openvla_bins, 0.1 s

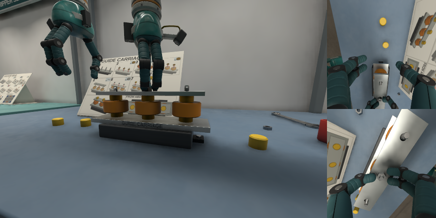R -33 -39 260, 1 99 14, 23 14 -96, 21, tips 0 -20 130, 12 18 130, -12 19 131. L -216 -99 304, 0 99 15, 29 -14 94, 65, tips 0 42 146, 12 -41 147, -12 -41 147. Base. Camera 99, 0 -99 -14

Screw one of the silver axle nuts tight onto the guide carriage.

127 128 128 128 102 124 24 128 128 128 128 128 128 128 128 128 128 128 128 128 128 128 133 128 128 128 128 128 128 128 128 128 128 128 128
